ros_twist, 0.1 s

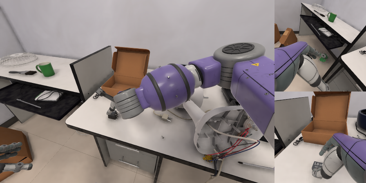R 596 -113 63, 42 41 -81, 72 -70 2, 27, tips 15 17 124, 15 76 125, 6 43 73, -10 40 65. L 525 196 55, 28 -71 -65, -88 -46 12, 96, tips 15 12 123, 21 -106 124, 4 -106 125, -13 -107 122. Camera 210 -40 416, 73 -38 -58, -46 -89 0

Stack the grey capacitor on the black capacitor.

right_twist: {linear: {x: -0.031, y: -0.069, z: 0.134}, angular: {x: 0.00, y: 0.00, z: 0.00}}
right_gripper: {position: 0.028}
right_thumb: {thumb_x: 0.000, thumb_y: 0.000, thumb_z: 0.000}
right_index: {index_x: 0.000, index_y: 0.011, index_z: 0.000}
right_middle: {middle_x: 0.000, middle_y: 0.000, middle_z: 0.000}
right_ring: {ring_x: 0.000, ring_y: 0.000, ring_z: 0.000}
left_twist: {linear: {x: 0.000, y: 0.000, z: 0.000}, angular: {x: 0.00, y: 0.00, z: 0.00}}
left_gripper: {position: 0.096}
left_thumb: {thumb_x: 0.000, thumb_y: 0.000, thumb_z: 0.000}
left_index: {index_x: 0.000, index_y: 0.000, index_z: 0.000}
left_middle: {middle_x: 0.000, middle_y: 0.000, middle_z: 0.000}
left_ring: {ring_x: 0.000, ring_y: 0.000, ring_z: 0.000}
